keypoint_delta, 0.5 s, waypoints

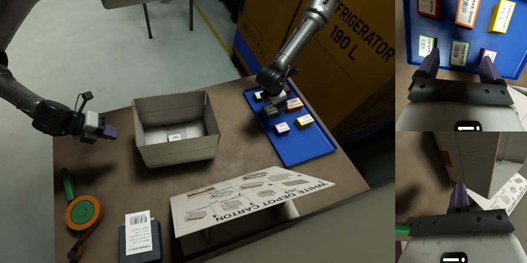R -261 622 339, 66 74 13, 73 -67 15, 0. L 331 697 541, 44 88 17, 37 0 -93, 81. Base. Camera 808, 2 87 49, 100 -2 0

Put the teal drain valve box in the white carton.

R500500499 L502569501500500500499501500 B500500500
